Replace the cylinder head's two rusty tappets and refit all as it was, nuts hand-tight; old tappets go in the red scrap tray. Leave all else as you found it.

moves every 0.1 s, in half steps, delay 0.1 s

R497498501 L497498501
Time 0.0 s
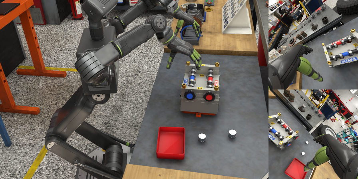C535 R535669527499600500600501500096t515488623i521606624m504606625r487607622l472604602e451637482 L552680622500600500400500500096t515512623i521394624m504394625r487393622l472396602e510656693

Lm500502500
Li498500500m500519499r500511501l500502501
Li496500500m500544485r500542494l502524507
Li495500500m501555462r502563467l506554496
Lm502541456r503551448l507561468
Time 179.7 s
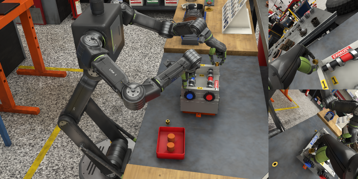C535 R542716563500600501480499598008t515530624i516563626m506544574r490540566l479539560e488683504 L591715608501600499400501498010t515471625i515436626m506456574r490460566l479461560e531695671

R497498501501434498500t501512496i502485495m500500498r500500498l500500498 L496498500502432501500t501488497i501510497r500500499l500500499e508484441
R498496499499464497500t502522491i504476489m500500497r500500497l501500497 L496498500502464501500t503473490i504526489m500500497r500500497l500500498
R498496499t502522491i504476489m500500497 L497496501502488501500t505465483i507532483l501500497
R497496501500498500500i505475489m500500497r500500497l501501497 L497496501t503474489i502524489m500500497r500500497
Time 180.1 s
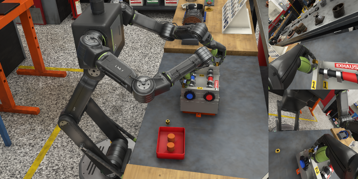C535 R542716563500600501450499586003t516534623i517560625m506544572r490540564l479539557e493682509 L591715608501600500406500467002t512466624i521442625m506456571r490460564l478460558e532693663

R498496499t503526489i505472486m500500497r500500497 Lt506478491i498520491m500500497r500500497l501499497
Rt503525489i504473487m500500497l500500498 Lt508480492i501518492m500500497
R498496499498504499500t503522491i505476489m500500497r500500497l500500498 L497496503500502500500t508484495i501514495m500500497r500500497l500500498
R498496499498540499500t503520492i504477490m500500497l500500498 L497496503500540500500t506488496i502510496m500500497r500499497l500500498
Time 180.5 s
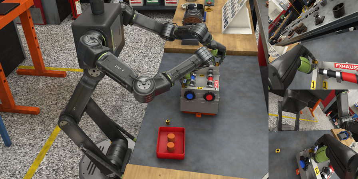C535 R542716563500600501450499587003t515534623i516560625m506544568r490540560l479540554e493682509 L591715607501600500406501467004t515467624i516441625m506456568r490460561l479460555e532693663

R498498499498588499500t503518493i504479491m500500497r500501497l500501498 L497498503499586502500t503489497i501508497m500500497l500500498
R496498499498614499500t503516494i503481492m500500497l500501498 L497498503500612500500t501491497i501507497m500500497r500499497l500499498e496496587
R496498499500616500500t504514495i499483493m500500497r499501498 L497498501500616500500t500487496i502512496m500500497r500499498l500499498
R498496499500612500500t505513496i500484494l500501499 L497498501500610500500t500479493i504521492
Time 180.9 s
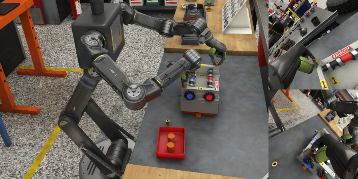C535 R542716563499600500520500598003t513534623i518560625m506544564r490541557l479541552e480685498 L591715608500600501408500538004t518467623i516439625m506456564r490459557l478459552e531693679

R497496501500606500500t505514495i501483493m500501498r499501499l500501499 L499498502498604499500t501471487i506530485m500499499r500499499
R496498500501602498500t504515495i502482493 L499498502497602501500i506531485r500499499e512472509
R496498500501602498500t503516494i503481492r500501499e486516499 L499498502497602501500t502473488i504529486
R496496500501602498500t504519493i504478491r500501499 L499498502498600499500t501474489i505527488r500499499
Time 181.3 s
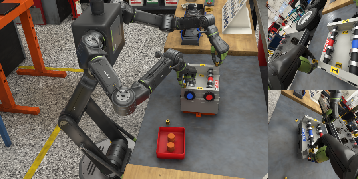C535 R542716563499600500581501558004t515534623i516561625m506545563r490542556l478542551e473686494 L591715608500600500459500591003t517465623i516440625m506455563r490458556l478459551e533688682

R497496501499598497500t503520492i504476490 L499498502498596499500t501477491i505524490
R497498501498592499500 L499498502500592500500t500481493i503521492m500500499
R497496503500586500500t502514495i501484494 L499498502500586500500t500488496i503514495
R498496506501570498500t502503499i495496498 L499498502500570500500t500497499i501504499m500500501
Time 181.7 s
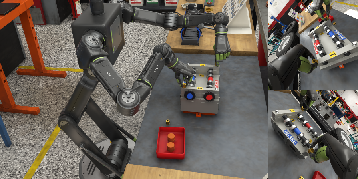C535 R542716563499600500600501494002t513535623i523559625m506545563r490543556l478542551e480691501 L591715607500600500525500597004t517466624i515439625m506455562r490457556l478459551e537679667

R498496506499542497500t503498500i494503500 L499498502500542500500t500501500i500499500m500500501
R497496503498496499500t502497500i497504500 L497498503500496500500t499504500i499497500
R497496501500458500500t501497500i498505500 L495498502500458500500t499507500i500496500m500500501r500501501l500500501
R497496501500444500500i499503500e466478461 L494498504500442500500t498507500i500494500m500499503r500502504
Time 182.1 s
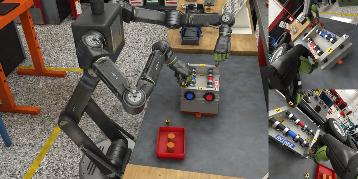C535 R542716563499600500600501491009t515531623i516564625m506545563r490543556l478542551e481691502 L591715608500600500528500596010t517470624i515436625m507455564r490457556l478459551e538678667

R497498501500436500500t500498500m500500501r500500501 L495496502500436500500t498504500m500501506l501502505
R498498499500418500500t500497501i500501500m500500502r500499502l500499501 L496498500500420500500i499499500m500501504r500501507l500501503
R498498499502402501500t500497501i500502500m500499507r500498506l501498505e468468466 L494500498499404502500m500503505l501503504e473554547
R498498499502400501500m500499504r500499504l500499504 L494498498497398501500i500501500m500501505r500500504l501501503e468570511
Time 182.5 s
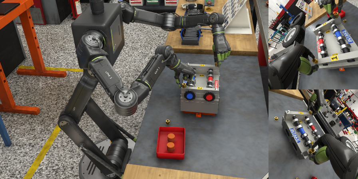C535 R541716563499600499588501548013t515528624i516566625m506545565r490541558l478541553e474685494 L591715608500600501471499596015t516474624i515432625m507456569r490460563l478461556e533688680

R498498499503400499500m500499507l501499506 L498496499498398499500m500500505r500500502e472562489
R500498500503400499500t500499500m500501504r500500502 L500496500500398500500m500500502r500500502
R500498500503398499500l501499503 L498498499500398500500m500499502l500500501
R499496502502394501500t500504500i500496500m500500503r500499505l500499502 L498498499502394501500t500497501i500505500l500500502
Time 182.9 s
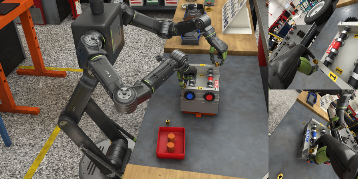C535 R542716563500600500533500594015t515526624i516568625m506545571r490541562l479539558e478683496 L591715608500600499413501549014t515474624i515432625m507457573r490460566l479461558e528698677

R499496504500386500500m500499503 L498500499502388501500
R499498504501390498500i500496500l500500501 L496498499502392501500t500496500i500505500
R497498501502416501500t500503500i500496500 L496498500502416501500t500496500e508486435
R497498501500460500500t501507498i501492498m500500499r500500499l501500499 Lt501483495i502516495m500500498r500500499l500499499
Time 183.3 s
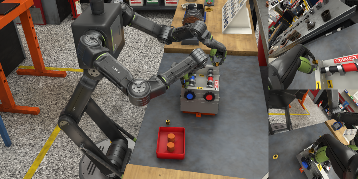C535 R542716563499600501460499592008t515531624i516564625m506544574r490540566l478539560e491682507 L591715607500600499403500478008t516470624i515438625m507456575r490459566l479461560e529698663

R497498503498534499500t502526490i504474489m500500497r500500497l501501498 L497498501502532501500t499498500i500502500m499500500r499500500l500499500
R496498500498592499500t505538480i508462478l501500497 L497498501500592500500t501484494i503515494m500500498r500500498l500500498
R496498500498614499500t506538479i506462477m500500497r500500497 L497498503500614500500t503475490i505524490m500500497r500500497l500500497
R496496500498616499500m500500497r500500497l500500497e430498447 L497498503500614500500t502477491i504522491l501500497
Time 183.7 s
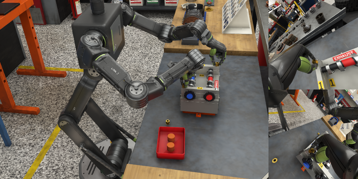C535 R541716563499600500508500600001t510536622i518559624m506544571r490540563l479539557e482683499 L591715608500600500403500526004t516467624i516440625m506456572r490460564l479461558e529698673

R500496500501610498500t512535481i506465480m500500497r500500497 L497496503500608500500i504523491m500500497r500500497l501499497
R500498500501604498500t511531485i505469484m500500497r500500497l501501498 L499496504498604499500t501481493i504521491m500500497r500500497
R500496500501600498500t511527488i505474487m500500497r500501497l501501498e480512492 L499496502497602501500t502483494i500520492m500500497l500500498
R498498499499600497500t508522491i503479491m500500497l500501498 L499496502499602502500t504487496i498516494m500500497r500500497l500500498
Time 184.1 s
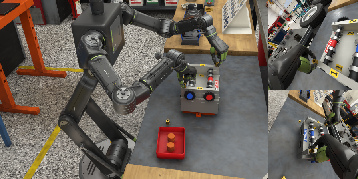C535 R541716563499600500575501566002t514535623i516560625m507544567r490540560l479540554e473683493 L591715608500600500449500586003t514466623i519440625m507456568r490460561l479460555e530694679

R497498501500598500500t506516494i503484494m500500497r500501497l500500498 L499496502500600500500t504490497i499513495m500500497l500500498
R499496504500594500500t502513495i502486495m500500497l500500498 L499496502498596499500t503492498i499510497m500500497r500499497l500499498
R499496504500592500500 L499498504498592499500t501494498i500508497r500500498
R499498504498580499500t501507498i501493498m500501500l500501500 L499496504498580499500t499497499i501504499m500500499r500500499
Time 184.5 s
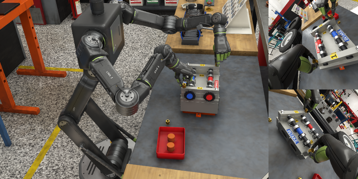C535 R541716563499600501600501502003t517534623i516561625m507544564r490541557l479540552e479688499 L591715607500600500517500599004t518467624i515439625m507456565r490459558l479459552e536683668

R499496504498560499500t500501500i500501500m500500502r500500501l500500501 L499498504500562500500t498500500i501500500m500500502r500501501l500501501
R499496504500522500500t500499500i500503500 L497498503500524500500t498503500i501499500m500500502
R499498502500478500500t501497500i500504500 L497496503500478500500t498505500i501497500r500500501e498514527
R497498501498450499500t501497499i500504500 L495498502500450500500t498506500i500495500m500500502r500500502l500500502
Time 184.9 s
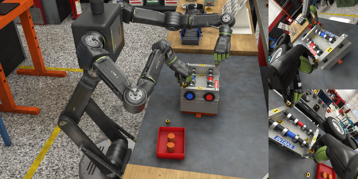C535 R542716563499600500599501484007t517532624i516564625m507544566r490541558l478540553e482689502 L592715607500600500534500594008t517469624i516436626m507456567r491460559l478460553e538678663

R497498501500440500500i500501500 L495496502499442502500i499495499m500501504
R497498501499428502500t500497500m500500501r500500502l500500501 L495498502499430502500m500500505r499499504
R498498499500414500500t498497501i499501500m500500505r500499504l501498503e467468464 L496498499500416500500i499499500m500500505r500500504l500500502e471564540
R498498499502406501500t498497501m500500502 L496498499500406500500m500500502r500500504e461582511
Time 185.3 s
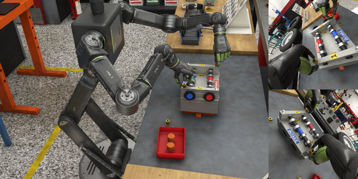C535 R542716563499600499593501536011t517528623i515565625m507544567r490540560l478540554e475685495 L591715608500600500483500598015t516474624i516432625m507456572r490460562l478460555e533690675

R498498499502404501500t498498501m500500502r500499503l501498503 L497496501498402499500m500500502l500500502e464572494
R498496499503404499500m500500502r500500502l500500502 L497496501500402500500r500500502
R500498500503400499500i500501500r500500502l500500502 L498498499500402500500l500500502
R499498502502398501500r500500502 L498498499500398500500
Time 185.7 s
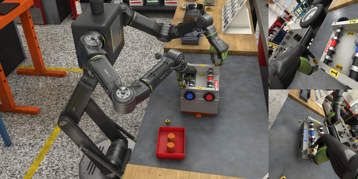C535 R542716563500600500546500589014t516526624i515567625m507543570r491540563l479538557e476681494 L591715608500600500421500562015t516474624i515432626m507456574r490460565l478460557e527701674

R499498504500394500500t499505500i500497500m499500504r500500503l500501502 L498498499500394500500t500496500i500505500l501501502
R499496504501386498500l500501502 L498498499500388500500
R497498503502394501500t500505500 L496498499502396501500i500506500e511482433
R497496501502420501500t500504500i500496500 L496498499502420501500t499497501i500504500e521464457
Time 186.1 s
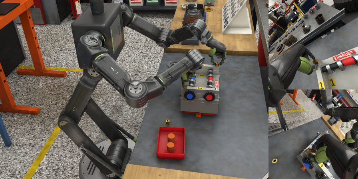C535 R542716563500600501470499595008t515531624i515565625m506543574r491540566l479539559e490681505 L591715607500600499401500488009t516471624i515437626m507456574r490460566l479461559e527702662

R497498501500474500500t500502500 L499496502502474501500e522464504
R497498501498548499500i500496500 L499498504502548501500t500499500i501504499
R497498501496600499500t501515495i502486495m500500499r500501499l500500499 L496498505500598500500t500498500i500501500e501496584
R496498500498616499500t504530487i506472487m500500497r500500497l500500497 L494498504500614500500t500496499
